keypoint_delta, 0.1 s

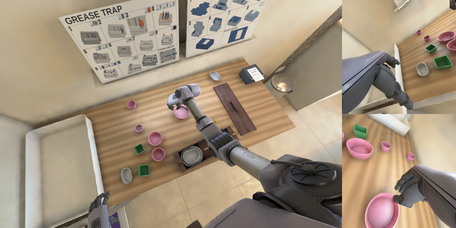R 26 844 390, 12 99 -2, -98 12 13, 14, tips 14 32 125, 22 61 125, 5 61 125, -11 40 66, -27 38 59. L -265 730 -144, -7 99 11, 51 13 -85, 96, tips 15 12 123, 26 -105 124, 5 -106 125, -16 -106 122, -40 -102 103. Base. Head -31 68. Camera 1731, 0 92 38, 100 0 0

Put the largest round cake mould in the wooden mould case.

R496510503496500502505499502t500500500i500500500m500500500r500500500l500500499 L500500500501500499501500499 B500500500 E501500
